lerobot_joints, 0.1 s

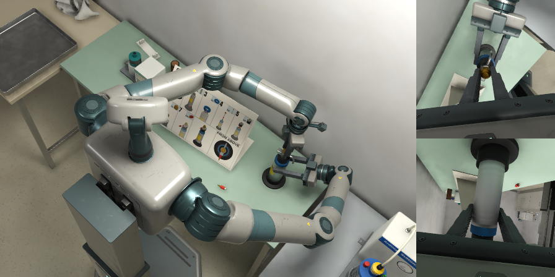R joints 50 39 -66 56 -44 88 -110, 584 -211 136, -32 89 -34, -94 -34 0, 57. L joints 87 -14 -94 64 88 -86 -150, 587 -218 257, 0 0 -100, -74 -67 0, 24. Torso joints 900. Base. Camera -309 -488 1761, 41 30 -86, 67 -74 7
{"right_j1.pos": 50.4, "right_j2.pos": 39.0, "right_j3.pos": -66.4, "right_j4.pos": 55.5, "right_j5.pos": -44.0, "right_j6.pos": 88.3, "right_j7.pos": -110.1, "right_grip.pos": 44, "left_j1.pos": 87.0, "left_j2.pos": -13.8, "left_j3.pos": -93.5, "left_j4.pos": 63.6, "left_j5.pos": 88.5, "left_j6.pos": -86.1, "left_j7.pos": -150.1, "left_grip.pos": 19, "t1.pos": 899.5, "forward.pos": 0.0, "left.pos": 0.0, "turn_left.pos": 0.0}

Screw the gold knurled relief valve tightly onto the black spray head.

{"right_j1.pos": 50.6, "right_j2.pos": 38.9, "right_j3.pos": -66.5, "right_j4.pos": 55.4, "right_j5.pos": -44.1, "right_j6.pos": 88.3, "right_j7.pos": -110.1, "right_grip.pos": 35, "left_j1.pos": 87.0, "left_j2.pos": -13.9, "left_j3.pos": -93.5, "left_j4.pos": 63.5, "left_j5.pos": 88.5, "left_j6.pos": -86.2, "left_j7.pos": -150.1, "left_grip.pos": 29, "t1.pos": 899.5, "forward.pos": 0.0, "left.pos": 0.0, "turn_left.pos": 0.0}
